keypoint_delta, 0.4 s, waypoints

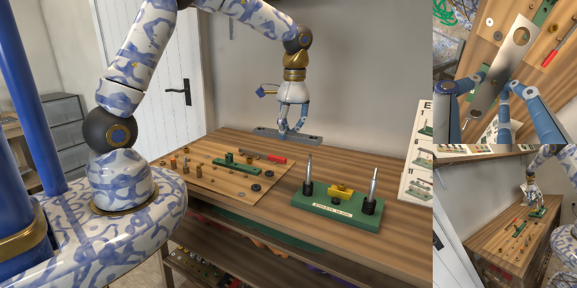R 202 263 719, -3 100 2, 61 0 79, 20, tips 0 -45 146, 5 1 147, -5 1 147. Base. Camera 464, -2 38 93, 100 6 0

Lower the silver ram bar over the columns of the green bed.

R636517418486501487511500521t500533489i463481464m537480463 B500500500
